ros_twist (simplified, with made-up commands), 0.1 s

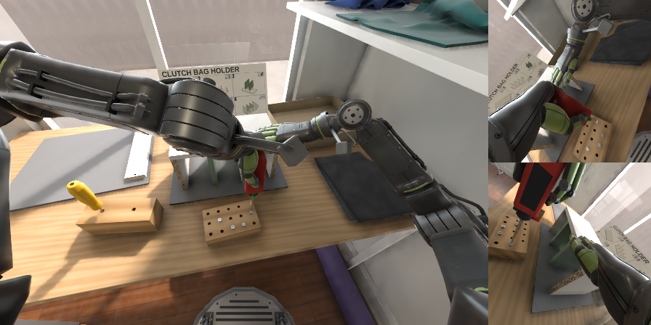R 480 -102 136, 7 23 -97, 22 95 24, 31, tips 55 104 74, 27 144 96, 4 155 100, -17 145 97, -40 123 85. L 349 -14 222, -1 -3 -100, -91 41 0, 29, tips 37 -26 123, 17 -73 126, 3 -66 125, -12 -60 120, -28 -64 109. Base. Head 0 47. Camera 98 -1 526, 68 0 -73, 0 -100 0

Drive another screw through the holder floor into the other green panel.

right_twist: {linear: {x: 0.000, y: 0.000, z: 0.000}, angular: {x: 0.00, y: 0.00, z: 0.00}}
right_gripper: {position: 0.016}
right_thumb: {thumb_x: 0.000, thumb_y: 0.000, thumb_z: 0.000}
right_index: {index_x: 0.000, index_y: 0.000, index_z: 0.000}
right_middle: {middle_x: 0.000, middle_y: 0.000, middle_z: 0.000}
right_ring: {ring_x: 0.000, ring_y: 0.000, ring_z: 0.000}
right_little: {little_x: 0.000, little_y: 0.000, little_z: 0.000}
left_twist: {linear: {x: -0.004, y: -0.004, z: -0.013}, angular: {x: 0.00, y: 0.00, z: 0.00}}
left_gripper: {position: 0.013}
left_thumb: {thumb_x: 0.000, thumb_y: 0.000, thumb_z: 0.000}
left_index: {index_x: 0.000, index_y: 0.000, index_z: 0.000}
left_middle: {middle_x: 0.000, middle_y: 0.000, middle_z: 0.000}
left_ring: {ring_x: 0.000, ring_y: 0.000, ring_z: 0.000}
left_little: {little_x: 0.000, little_y: 0.000, little_z: 0.000}
cmd_vel: {linear: {x: 0.000, y: 0.000}, angular: {z: 0.00}}
head: {pan: 0.00, tilt: 0.00}
